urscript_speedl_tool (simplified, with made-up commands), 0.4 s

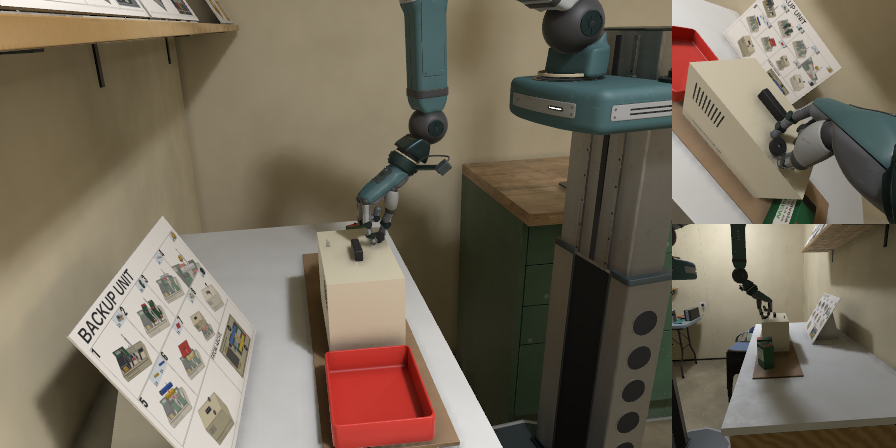R 66 402 1019, -1 100 2, -95 0 -31, 5, tips 0 33 124, 30 62 126, 7 44 69. Camera 587, -2 35 94, 100 5 0

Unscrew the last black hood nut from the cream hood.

speedl(in_tool([0.000, 0.000, 0.000, 0.00, 0.00, 0.00]), a=5)
rq_move(225)
set_thumb([0.034, 0.002, -0.002])
set_index([-0.031, -0.002, -0.002])
set_middle([0.000, 0.000, 0.000])
